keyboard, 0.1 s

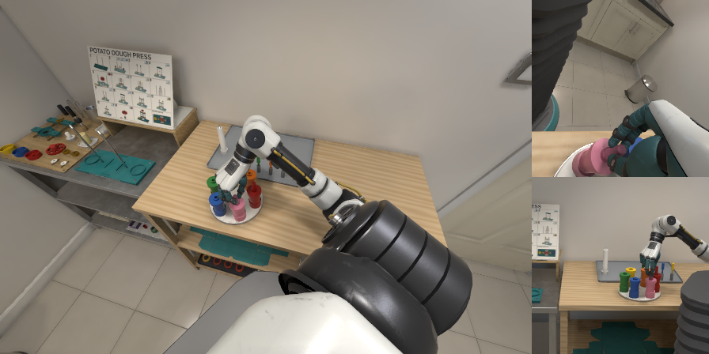R -91 519 348, -1 100 0, -75 0 -66, 6, tips 15 35 124, 24 56 125, 6 56 125, -10 43 56, -22 42 50. Base. Head -44 50. Camera 648, 0 77 64, 100 -1 0

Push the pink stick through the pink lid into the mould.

> r1 x6 thumb 0 -5 2 index 0 3 1 middle 0 4 1
